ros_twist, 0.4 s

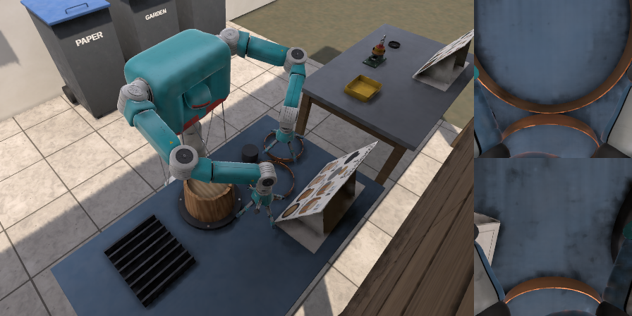R 570 -168 36, 1 -7 -100, -90 43 -4, 126, tips 0 -99 105, 102 0 103, 0 104 101, -103 0 101. L 461 170 43, -1 5 -100, 43 90 5, 126, tips 0 105 99, 104 0 100, 0 -104 100, -104 0 100. Base. Camera 871 -709 1067, -40 51 -76, 78 62 1

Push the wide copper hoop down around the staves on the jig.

right_twist: {linear: {x: 0.000, y: 0.001, z: -0.006}, angular: {x: 0.00, y: 0.00, z: 0.00}}
right_gripper: {position: 0.126}
right_thumb: {thumb_x: 0.000, thumb_y: 0.000, thumb_z: 0.000}
right_index: {index_x: 0.000, index_y: 0.000, index_z: 0.000}
right_middle: {middle_x: 0.000, middle_y: 0.000, middle_z: 0.000}
right_ring: {ring_x: 0.000, ring_y: 0.000, ring_z: 0.000}
left_twist: {linear: {x: -0.003, y: -0.002, z: -0.009}, angular: {x: 0.00, y: 0.00, z: 0.00}}
left_gripper: {position: 0.126}
left_thumb: {thumb_x: 0.000, thumb_y: 0.000, thumb_z: 0.000}
left_index: {index_x: 0.000, index_y: 0.000, index_z: 0.000}
left_middle: {middle_x: 0.000, middle_y: 0.000, middle_z: 0.000}
left_ring: {ring_x: 0.000, ring_y: 0.000, ring_z: 0.000}
cmd_vel: {linear: {x: 0.000, y: 0.000}, angular: {z: 0.000}}
